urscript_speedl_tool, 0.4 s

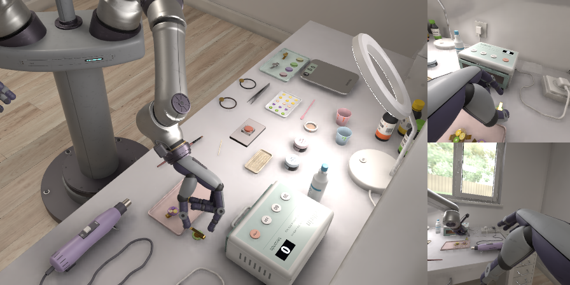R -437 617 727, 70 68 -20, 27 -51 -82, 106, tips 16 -12 136, 28 115 137, 6 116 138, -18 116 134. L 2 788 527, -8 75 -65, -100 -9 2, 16, tips 17 -24 137, 25 -77 138, 6 -36 97, -11 -30 87. Camera 835, 3 71 70, 100 -4 0

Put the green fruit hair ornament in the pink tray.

speedl(in_tool([0.000, 0.000, 0.000, 0.00, 0.00, 0.00]), a=5) # right
rq_move(0) # right
set_thumb([0.000, 0.000, 0.000]) # right
set_index([0.000, 0.000, 0.000]) # right
set_middle([0.000, 0.000, 0.000]) # right
set_ring([0.000, 0.000, 0.000]) # right
speedl(in_tool([-0.028, 0.023, -0.013, 0.36, -0.05, -0.43]), a=5) # left
rq_move(210) # left
set_thumb([0.000, 0.000, 0.000]) # left
set_index([0.000, 0.000, 0.000]) # left
set_middle([0.000, 0.000, 0.000]) # left
set_ring([0.000, 0.001, 0.003]) # left
